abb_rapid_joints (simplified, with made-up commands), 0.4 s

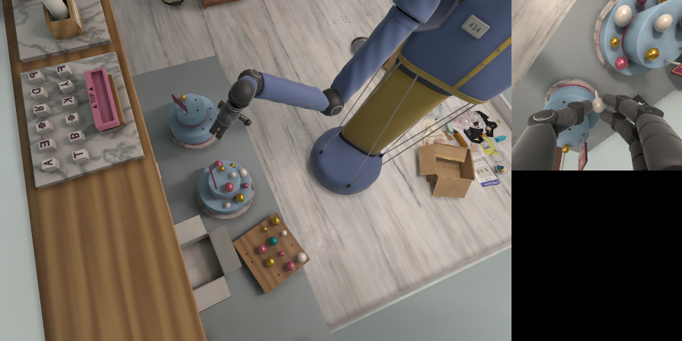R joints 29 5 38 99 -51 -114 2, 771 -611 272, 20 -26 -95, 98 12 17, 12, tips 0 -18 176, 15 18 177, -15 15 177. Torso joints 935. Base. Camera 1157 -250 1262, -31 -13 -94, -57 82 7
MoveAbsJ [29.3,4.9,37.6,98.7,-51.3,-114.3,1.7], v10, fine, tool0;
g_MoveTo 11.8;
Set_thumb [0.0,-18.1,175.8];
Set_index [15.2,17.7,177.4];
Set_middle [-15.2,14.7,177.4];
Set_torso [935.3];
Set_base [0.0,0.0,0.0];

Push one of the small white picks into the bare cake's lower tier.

MoveAbsJ [29.4,10.8,41.0,89.1,-52.3,-111.5,-0.4], v300, fine, tool0;
g_MoveTo 0.0;
Set_thumb [0.0,-6.2,170.9];
Set_index [15.2,7.2,173.4];
Set_middle [-15.2,7.2,174.4];
